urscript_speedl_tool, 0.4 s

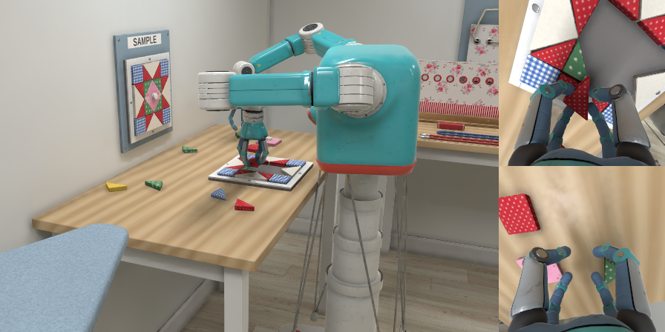R -16 478 1961, 1 100 -1, -8 1 100, 47, tips 0 -30 123, 30 0 123, 0 30 123, -31 0 123. L 16 479 1530, 0 100 0, 56 0 83, 29, tips 0 19 121, 23 0 122, 0 -23 122, -19 0 121. Base. Camera 535, 0 31 95, 100 -1 0

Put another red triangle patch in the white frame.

speedl(in_tool([0.015, 0.173, 0.025, 0.00, 0.00, -0.22]), a=5) # right
rq_move(158) # right
set_thumb([0.000, 0.000, 0.000]) # right
set_index([0.000, 0.000, 0.000]) # right
set_middle([0.000, 0.000, 0.000]) # right
set_ring([0.000, 0.000, 0.000]) # right
speedl(in_tool([-0.045, 0.132, 0.022, -0.02, -0.01, -0.15]), a=5) # left
rq_move(228) # left
set_thumb([0.000, 0.000, 0.000]) # left
set_index([-0.002, -0.003, 0.000]) # left
set_middle([0.000, 0.000, 0.000]) # left
set_ring([0.000, 0.000, 0.000]) # left
set_base([0.000, 0.000, 0.000])
